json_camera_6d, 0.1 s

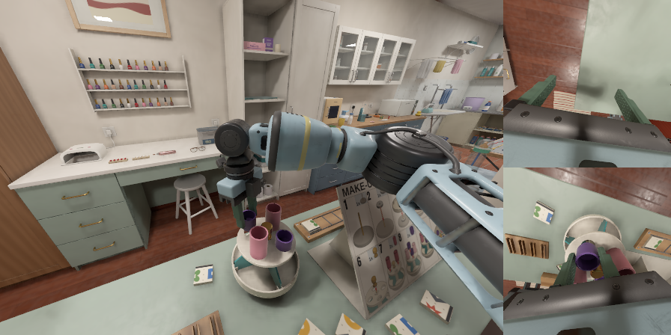R -11 128 432, 12 92 37, 60 -36 71, 40. L -477 296 87, -1 89 45, 93 -16 34, 110. Base. Camera 474, 0 -90 -44
{"right": {"position": [-0.011, 0.128, 0.432], "rotation": [-0.792, -0.138, 0.594, 0.599, -0.360, 0.715], "gripper": 0.040}, "left": {"position": [-0.477, 0.296, 0.087], "rotation": [-0.372, -0.417, 0.830, 0.928, -0.160, 0.335], "gripper": 0.110}, "base": [0.000, 0.000, 0.000]}

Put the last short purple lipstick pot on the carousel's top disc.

{"right": {"position": [-0.009, 0.131, 0.434], "rotation": [-0.792, -0.139, 0.595, 0.600, -0.360, 0.715], "gripper": 0.037}, "left": {"position": [-0.477, 0.296, 0.087], "rotation": [-0.372, -0.417, 0.830, 0.928, -0.160, 0.335], "gripper": 0.110}, "base": [0.000, 0.000, 0.000]}
